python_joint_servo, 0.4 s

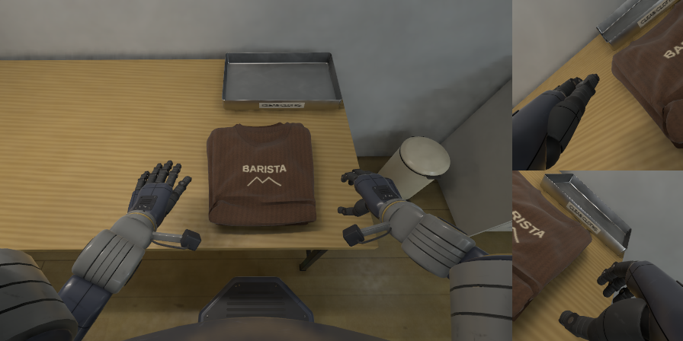R joints -71 -67 42 137 1 -46 55, 329 -228 933, 17 1 -98, 98 11 17, 53, tips 46 31 123, 22 102 122, 4 94 127, -13 88 123, -28 85 109. L joints -40 -44 18 141 -14 -59 37, 310 193 933, 17 1 -99, -98 -3 -17, 30, tips 56 -104 75, 27 -143 97, 4 -154 102, -18 -145 98, -40 -123 85. Torso joints 639. Base. Head 0 60. Camera 97 -1 1483, 50 0 -87, 0 -100 0
right.servo_j([-1.237, -1.163, 0.734, 2.396, 0.015, -0.811, 0.958])
right.gripper.move(0.053)
right.move_thumb(0.046, 0.031, 0.123)
right.move_index(0.022, 0.102, 0.122)
right.move_middle(0.004, 0.094, 0.127)
right.move_ring(-0.013, 0.088, 0.123)
right.move_little(-0.028, 0.085, 0.109)
left.servo_j([-0.704, -0.769, 0.308, 2.458, -0.248, -1.021, 0.639])
left.gripper.move(0.030)
left.move_thumb(0.056, -0.104, 0.075)
left.move_index(0.027, -0.143, 0.097)
left.move_middle(0.004, -0.154, 0.102)
left.move_ring(-0.018, -0.145, 0.098)
left.move_little(-0.040, -0.123, 0.085)
torso.move(0.639)
base.move(0.000, 0.000, 0.000)
head.move(0.000, 1.050)

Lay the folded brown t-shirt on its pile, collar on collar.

right.gripper.move(0.024)
right.move_thumb(0.059, 0.104, 0.073)
right.move_index(0.026, 0.139, 0.101)
right.move_middle(0.004, 0.147, 0.107)
right.move_ring(-0.017, 0.139, 0.104)
right.move_little(-0.040, 0.122, 0.086)
left.servo_j([-0.704, -0.770, 0.308, 2.457, -0.249, -1.020, 0.639])
left.gripper.move(0.029)
left.move_thumb(0.055, -0.105, 0.074)
left.move_middle(0.005, -0.154, 0.102)
left.move_ring(-0.018, -0.147, 0.096)
head.move(-0.001, 1.051)
